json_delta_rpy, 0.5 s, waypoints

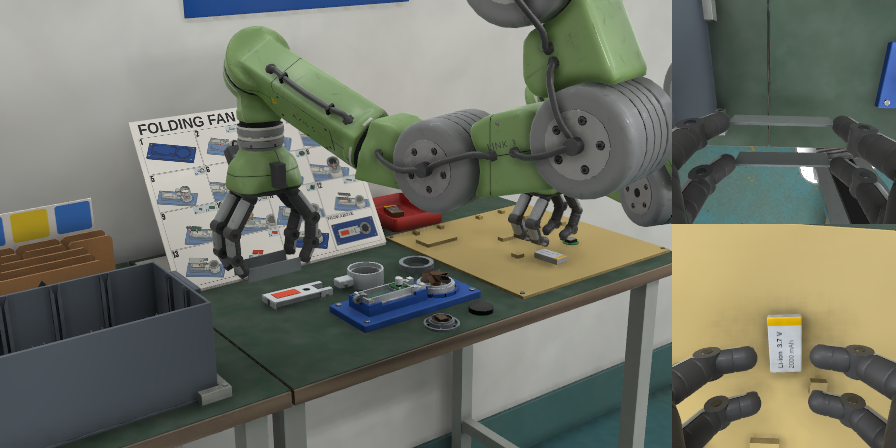R 398 -360 816, 1 0 -100, 13 99 0, 34, tips 18 -25 131, 18 25 131, -18 25 131, -18 -25 130. L 471 208 930, 0 0 -100, -21 -98 0, 75, tips 18 43 146, 18 -48 146, -18 -46 146, -18 46 146. Base. Camera -369 913 1327, 68 -67 -31, -71 -70 -3

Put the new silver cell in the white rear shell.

{"right": {"position": {"x": -13.0, "y": 3.4, "z": -23.4}, "rotation": {"roll": -0.2, "pitch": 0.0, "yaw": 0.0}, "thumb": {"thumb_x": 0.0, "thumb_y": 0.6, "thumb_z": 0.0}, "index": {"index_x": 0.0, "index_y": -0.8, "index_z": -0.2}, "middle": {"middle_x": 0.0, "middle_y": 0.1, "middle_z": -0.1}, "ring": {"ring_x": 0.0, "ring_y": -0.1, "ring_z": -0.1}}, "left": {"position": {"x": 0.2, "y": 0.1, "z": -0.2}, "grip": 0.48, "thumb": {"thumb_x": 0.0, "thumb_y": -4.4, "thumb_z": -0.3}, "index": {"index_x": 0.0, "index_y": 5.3, "index_z": 0.1}, "middle": {"middle_x": 0.0, "middle_y": 4.0, "middle_z": 0.0}, "ring": {"ring_x": 0.0, "ring_y": -3.1, "ring_z": 0.0}}, "base": {"forward": 0.0, "left": 0.1, "turn_left": 0.0}}
